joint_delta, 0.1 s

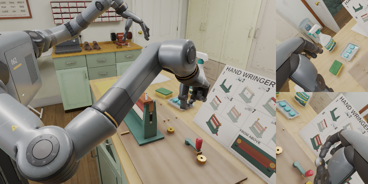R joints 48 47 -26 97 60 -78 9, 671 -191 204, 1 0 -100, 86 51 1, 9, tips 18 27 108, 25 61 110, 6 45 63, -14 43 56. L joints 62 80 -30 118 77 -89 50, 569 252 367, 0 0 -100, -100 0 0, 96, tips 17 13 122, 29 -106 123, 6 -107 125, -18 -107 121. Torso joints 694. Base. Camera 409 -676 503, 16 89 -42, 98 -18 -2

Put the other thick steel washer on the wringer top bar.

R487508509598495455573491t501505497i499493496m500500500r500500500 B500500500
